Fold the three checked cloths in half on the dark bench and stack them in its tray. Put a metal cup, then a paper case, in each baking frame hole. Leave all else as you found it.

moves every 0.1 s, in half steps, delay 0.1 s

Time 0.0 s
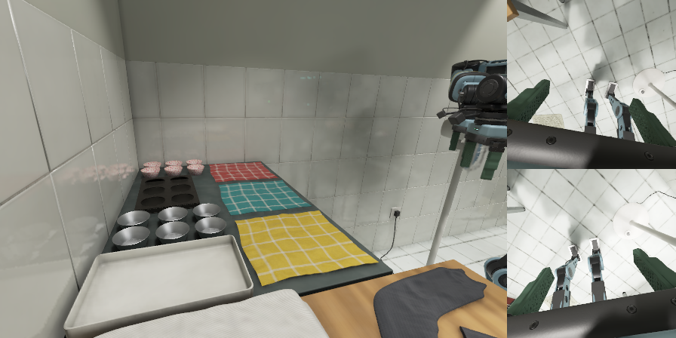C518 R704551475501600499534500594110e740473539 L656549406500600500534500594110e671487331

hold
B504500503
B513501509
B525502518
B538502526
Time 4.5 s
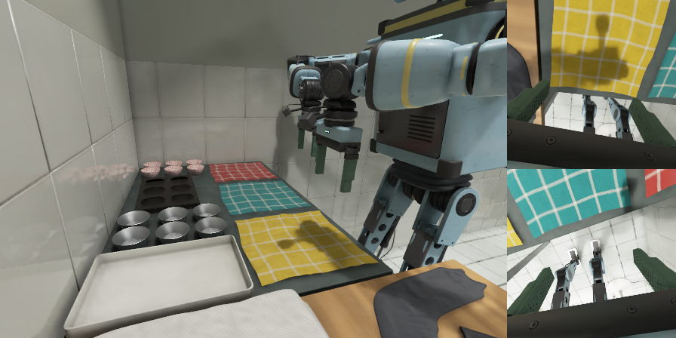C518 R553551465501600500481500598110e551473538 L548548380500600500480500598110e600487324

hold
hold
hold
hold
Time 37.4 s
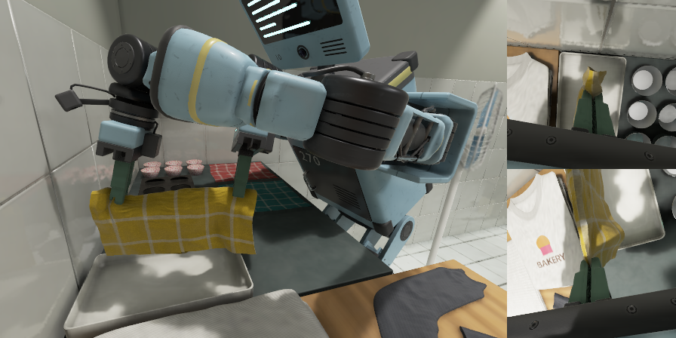C518 R496545348485592463484535592002e470505437 L446545339476596487483509598002e531508322

hold
R500500500 L500500500
hold
R499500498 L499500496
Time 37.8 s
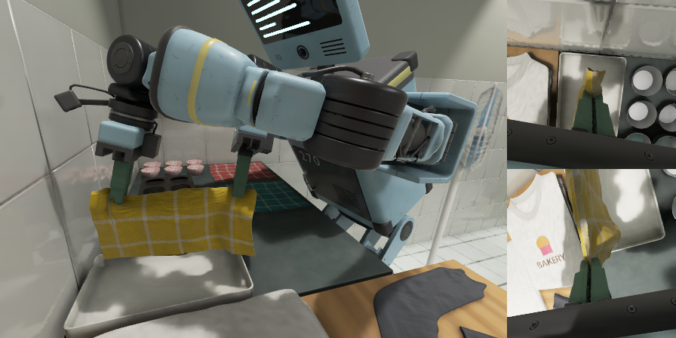C518 R496545348485592463484535592002e470505437 L446545339476596487483509598002e531508322

R498500493501498498500 L498500487
R496502486501496496500 L496502478502498499500
R494504479502496494500 L494504469505496497500
R493504475502494494500 L494506463505496497500
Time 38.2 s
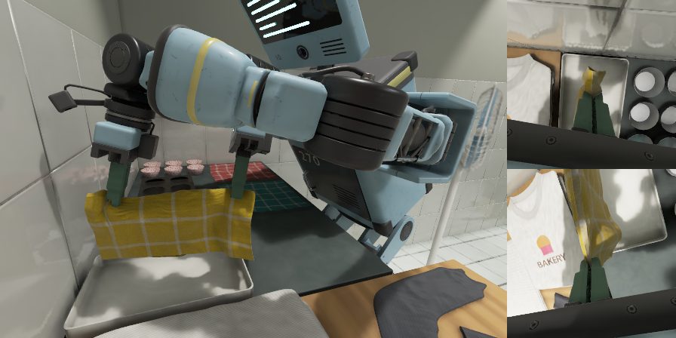C518 R495545346488592463483534592002e471506435 L446545336477597488482508598002e531508322

R493508473502492492500 L495510459504494495500
R493512475501492490500 L495512459504494495500
R492516477501490490500 L494516465506494495500
R492518479503490490500 L493520469506494495500
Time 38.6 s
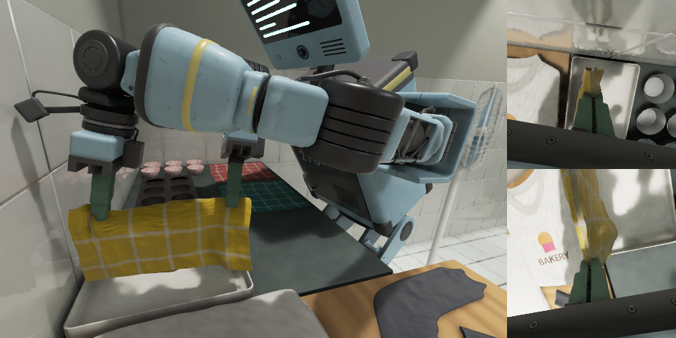C518 R493547340496593464480534592002e473510432 L445547327481598491479505598002e530509323

R495522482503492490500 L495522474506494495500
R498524487502492492500 L498524479506494495500
R498524491502492492500 L498524487505496497500
R497522495502494494500 L498522493503496497500
